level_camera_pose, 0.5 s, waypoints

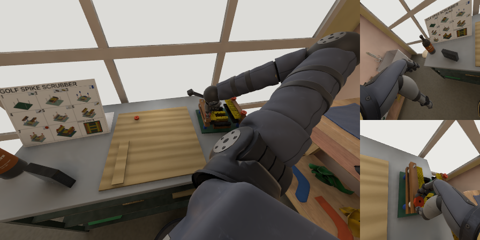R 160 470 528, -1 100 0, 41 0 91, 22, tips 8 28 123, 25 64 125, 5 67 125, -10 43 56, -22 42 51. L -463 142 -108, 0 100 0, 79 0 -61, 96, tips 15 12 123, 21 -106 124, 4 -106 125, -13 -107 122, -28 -104 102. Base. Head -52 44. Camera 603, 0 70 71, 100 0 0
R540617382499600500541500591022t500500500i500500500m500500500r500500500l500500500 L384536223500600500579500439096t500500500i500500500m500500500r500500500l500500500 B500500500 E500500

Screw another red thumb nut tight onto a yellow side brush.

R541614382500600500524500597034t501493500i500507500m500507500l501499501 L385535223500600500579500439096 B500500499
